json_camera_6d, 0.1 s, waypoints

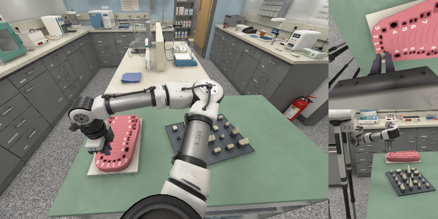R -232 169 513, 0 74 67, -8 -67 74, 12. Base. Head -3 42. Camera 608, 0 -74 -67
{"arm": {"position": [-0.232, 0.169, 0.513], "rotation": [-0.997, 0.052, -0.055, -0.075, -0.665, 0.743], "gripper": 0.012}, "base": [0.000, 0.000, 0.000], "head": [-0.061, 0.733]}

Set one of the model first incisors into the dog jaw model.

{"arm": {"position": [-0.243, 0.186, 0.523], "rotation": [-0.997, 0.046, -0.061, -0.076, -0.664, 0.744], "gripper": 0.000}, "base": [0.000, 0.000, 0.000], "head": [-0.049, 0.735]}
